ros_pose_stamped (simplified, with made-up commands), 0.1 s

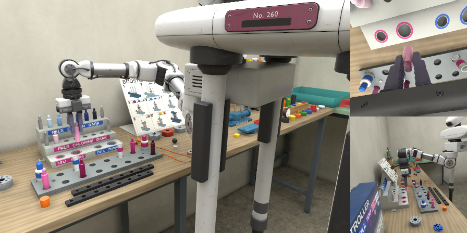R 700 184 982, -1 0 -100, -12 -99 0, 17. Base. Camera -190 576 1292, 67 -69 -28, -72 -69 0
pose: {position: {x: 0.7001, y: 0.1843, z: 0.9823}, orientation: {x: 0.998, y: -0.062, z: -0.007, w: 0.001}}
gripper: {position: 0.0169}
base: {forward: 0.0000, left: 0.0000, turn_left: 0.000}

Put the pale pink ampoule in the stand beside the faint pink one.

pose: {position: {x: 0.7585, y: 0.1861, z: 0.9802}, orientation: {x: 0.998, y: -0.062, z: -0.002, w: 0.000}}
gripper: {position: 0.0130}
base: {forward: -0.0002, left: 0.0001, turn_left: 0.000}
